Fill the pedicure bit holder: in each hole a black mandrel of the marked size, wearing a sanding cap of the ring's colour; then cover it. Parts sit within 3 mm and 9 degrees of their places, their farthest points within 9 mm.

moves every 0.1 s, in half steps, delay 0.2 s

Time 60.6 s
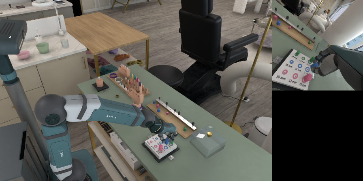C536 R534697415504600501593496537010t515534624i524558625m506560625e433607371

R500516500
R499516502
R499514502
R499512502
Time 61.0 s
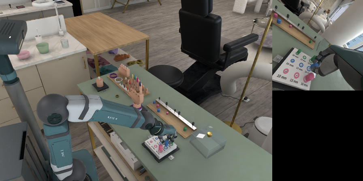C536 R534701416504600502593496537010t515534624i524558625m506560625e434607371

R500510500
R500506500
hold
hold
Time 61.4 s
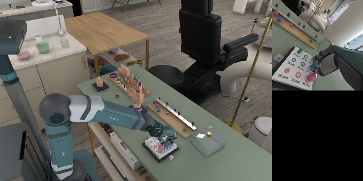C536 R534703416504600502593496537010t515534624i524558625m506560625e435607372

Rt501508498i499497499m500496498
R500500500t500501500i500499500m500499500
Rt500498500i500502500m500502500
R499496502t500496500i500504500m500504500
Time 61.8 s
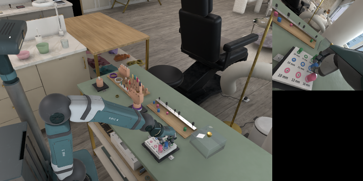C536 R534703416504600502593496537012t515533625i524559625m506560625e435607372

R501478511500496500500t500496500i500505500m500505500
R504462528500494500500
R509466561500488500500i500503500
R515484590500482500500
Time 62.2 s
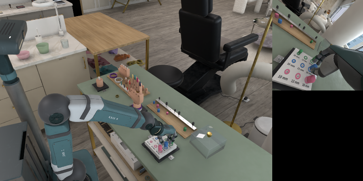C536 R534699418504600502592496539021t515529625i524564625m506565626e434607372

R516496607500478500500
R515498613500480500500
R513500612502480501500
R515502613502482499500
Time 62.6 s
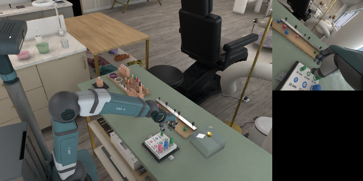C536 R537696438503600501586497552022t515528625i524565625m506566626e444608378

R515504613502484499500
R514506615502484501500
R513512612500484500500
R512520608501486498500
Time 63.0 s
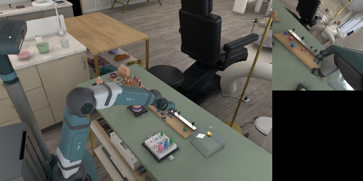C536 R541697461503600502579497562022t515528625i524565625m506566626e454612388

R511532591502490499500
R508540571502492499500
R504534543
R501524519
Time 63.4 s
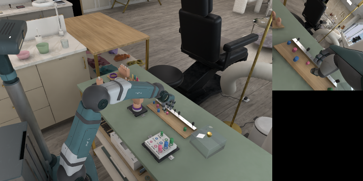C536 R543703479503600502573496568022t515528625i524565625m506566626e463619400

R500512506
R499508502500500500500
hold
hold
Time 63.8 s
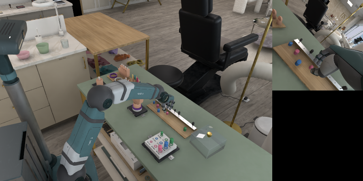C536 R543706482503600503572496569022t515528625i524565625m506566626e464620402

hold
R502510501t500504499m500498499
R503520503t501509498i499497499m500496498
R503524503t500503500i499499500m500499500
R500518500t500506498i499497499m500497499
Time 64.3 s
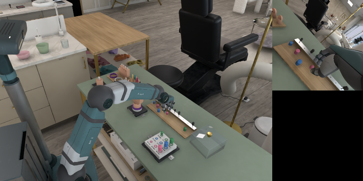C536 R544709482503600503572496569018t515532624i524565625m506564625e465621403

R499514498t501510497i499495499m500495499
R499510498t500498501i500498501m500499501
R499510498t500498501i500501501m500501501
R497510497t500499500i500501500m500501500
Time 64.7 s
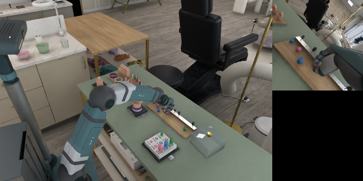C536 R544712482503600503572496569007t516539622i523561625m506561624e466622403

Rt499496501i501500500m500501500
hold
hold
R500500500t500504500i500495500m500496500
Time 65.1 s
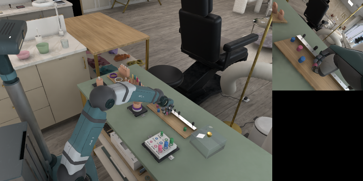C536 R543713482503600503572496569014t515533624i524562625m506562625e466622403

R500502500t500505500
Rt500505500i500495500m500496500
Ri500495500m500496500
Rt500503499i499499500m500499500
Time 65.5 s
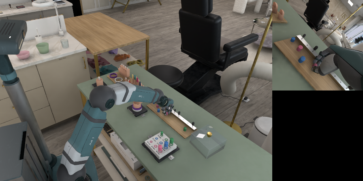C536 R543713482503600503572496569007t515536625i524558626m506559625e466622403

R500498500t501509497i499497498m500497498
R499480502t502515494i498495497m499495497
R502456507t502515494i499493497m499494497
R512436524499498502500t501514495i498492497m500493497
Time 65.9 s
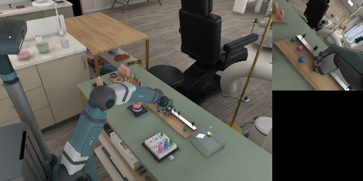C536 R543712482503600503572496569005t515538624i524557625m506558625e466622403

R519432543498496501500t500512496m500493497
R517448570498494501500t500511496
R508468586498490501500
R483486591498488501500
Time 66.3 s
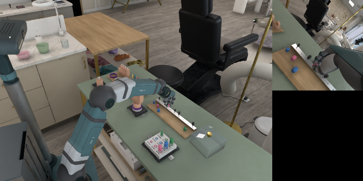C536 R546699490502600502571498571003t516539623i524556625m506558625e467624406

R458496586499486502500
R447498566500488500500
R449502545500490500500
R463504525500492500500
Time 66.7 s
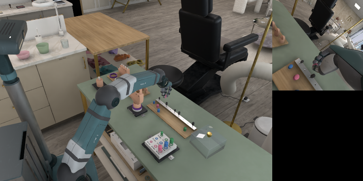C536 R540697507500600500564500577003t516539623i524556625m506558625e468630415

R477506514
R490504505
R496504501
hold
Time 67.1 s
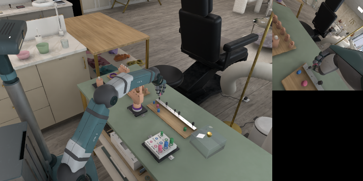C536 R534698511500600500561500579003t516539623i524556625m506558625e467630416

hold
hold
R500500500
hold
Rt499511496
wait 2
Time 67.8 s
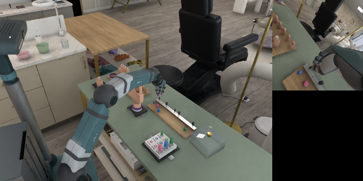C536 R534699511500600500561500579003t516539623i524556625m506558625e467630416

R500508500498498499500
R501516502498496499500
R501518502
R500514500
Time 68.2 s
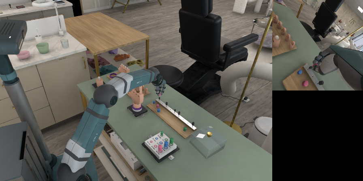C536 R534700511500600499560500580003t515539623i524556625m506558625e467631417

R498510499
R500510500
R500510500
R498510499t499511496m500492496
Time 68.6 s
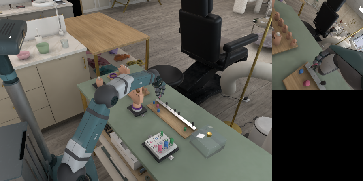C536 R534703511501600499560500580003t515539623i524556625m506558625e467631417

R498512499500498500500
R500514500
R500518500
R500520500500500500500
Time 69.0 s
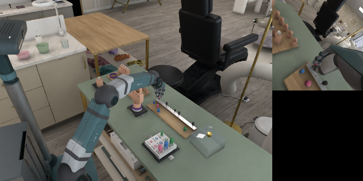C536 R534704511501600499559500581003t515539623i523556625m506558625e467631418

R500522500
R500520500
R498516499
R498516499
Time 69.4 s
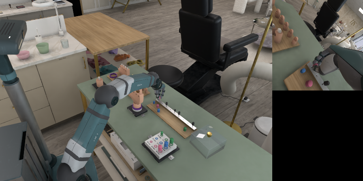C536 R534706511502600500559499581003t514539623i523555624m506558624e468632418

hold
hold
hold
hold
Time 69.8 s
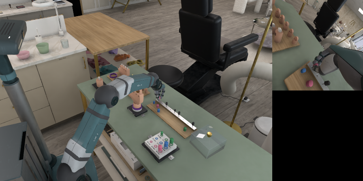C536 R534707511502600500559499581003t514539623i523555624m505558624e467632418

R500484500
R505456497
R529434488500506500500
R551432469502510501500
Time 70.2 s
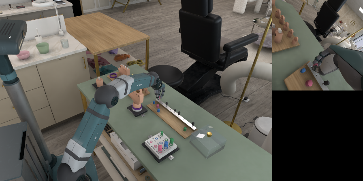C536 R534703511501600499559500581003t514538623i523555624m505558624e467631417

R559454440500514500500
R548476414500516500500
R525488395502516499500
R502494386502514499500
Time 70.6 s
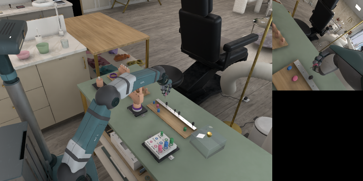C536 R545693500501600500566500575003t514538623i523555624m505558624e469628411

R484498387500512500500
R472500390500512500500
R465500392500510500500
R461500392500510500500
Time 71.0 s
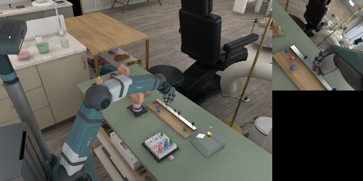C536 R542692477502600501573498568003t514538623i523555624m505558624e460617397

R457500393500510500500
R452500396500510500500t501512496i499495498
R449500397499510502500
R448500399499512502500
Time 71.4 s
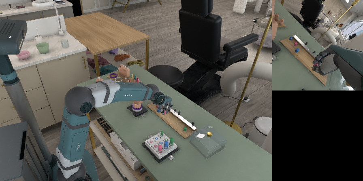C536 R533692456503600502578496562003t514538623i523555624m505558624e446609382

R447500399499512502500
R446500401500512500500
R449506410498510499500
R458512425498510501500
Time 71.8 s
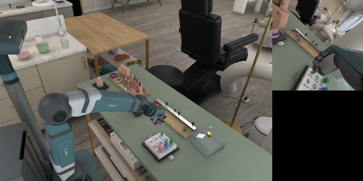C536 R521693435503600503583496555003t514539624i524555624m506558624e430607369

R473514450
R487512473500504500500
R497510489500502500500
hold
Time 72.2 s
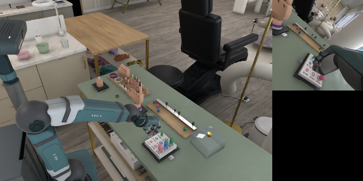C536 R515695424504600502586496551003t514539624i524555624m506558624e421608364

R501502498
hold
hold
hold
hold
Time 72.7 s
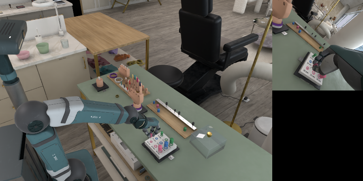C536 R515696424504600502586496551003t514539624i524555624m506558624e421608364

R503510505500498500500
R503520509
R504522507500498500500
R501518502
R500514500
R500514500
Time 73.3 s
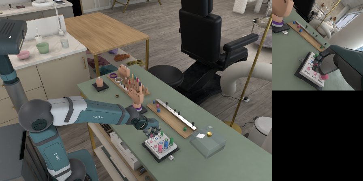C536 R515699425504600502586496551003t514539624i524555624m506558624e424608366

R500514500t502512496m500492496
R500514500
R500514500
R499514502
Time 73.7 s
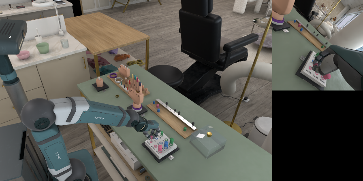C536 R515702425504600502586496552003t515539624i524555624m506558624e425607367

R499510502
R500506500
R500504500
hold
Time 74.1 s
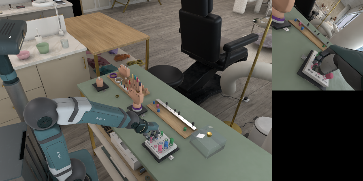C536 R515705425504600502586496552003t515539624i524555625m506557624e426607367

hold
hold
R500500500t500506498i499497499m500496498
Rt499500500i500499500m500499500
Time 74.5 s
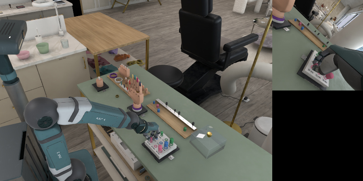C536 R515705425504600502586496552003t515539624i524555625m506557624e426607367

R500500500t500498500i500502500m500502500
R501496502498498501500t500496500i500504500m500504500
R508482517496496505500t500493500i500507500m500507500
R518468537495494509500t500492500i500508500m501508500
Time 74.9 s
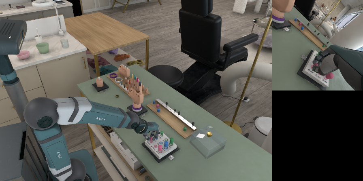C536 R515705425503600501585496552008t515536624i524558625m505560624e426607367

R532476568492490514500t500495501i500505501m501503501
R543490594488486519500
R546500612486484521500
R543500615486486519500
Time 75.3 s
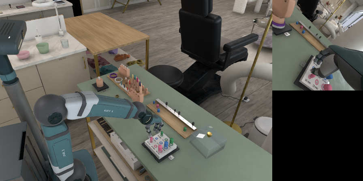C536 R521700438494600495581508558021t514529625i524565626m506565625e438607375

R541500614486486519500
R541502614486488519500
R536502617485488516500
R530502617485488516500
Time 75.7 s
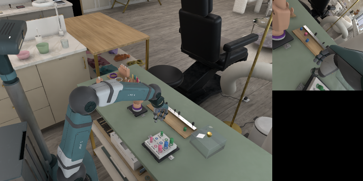C536 R530700460480596482573526563021t514529625i524565626m506565625e458615393

R516506609485488514500
R501512594488488513500
R491514560491492508500
R488512528496496505500
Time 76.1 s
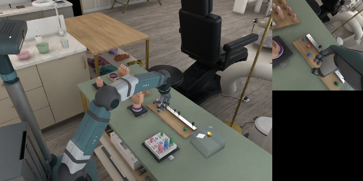C536 R533702482471591470563542566021t515529625i524565626m506565625e472630412

R491508508499498502500
R495504503
hold
R501502498500500500500
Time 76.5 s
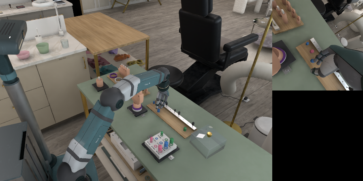C536 R531704486470590467560545566021t515529625i524565626m506565625e473634416

R501500498
hold
hold
R499510498
R499518498
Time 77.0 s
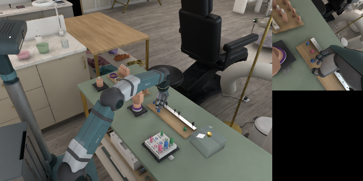C536 R531704486470589467560545566021t515529625i524565626m506565625e473634416

R499518498
R501510498
R503504497
R504502493500502500500i500501500
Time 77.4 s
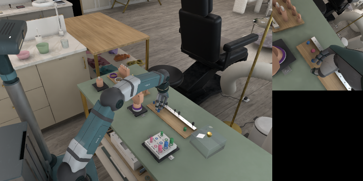C536 R531707485470590467560545566021t515529625i524564625m506565625e473634416

R508502486500504500500
R512500481500504500500i500502500
R517500478500504500500i500503500
R520500475500506500500
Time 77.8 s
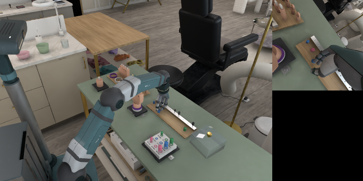C536 R532707483469590468561545565020t515529625i524563625m506565625e473633415

R517500478500506500500i500503501
R511500483
R507498490500502500500i501502501
R504496495501500498500
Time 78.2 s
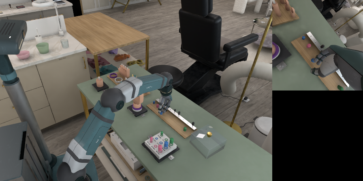C536 R536707479468590469564544563021t515529625i523565625m506565625e474632413

R500496500509500490500
R499496504518500480500
R496496505524500476500i500499500
R498500506524498474500
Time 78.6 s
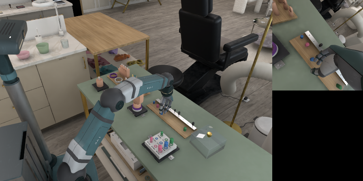C536 R536707478472592473566539564022t515529625i524566626m506565625e471628410

R499502504524498476500
R497502503524500476500
R497502503524500476500
R497504503523500478500
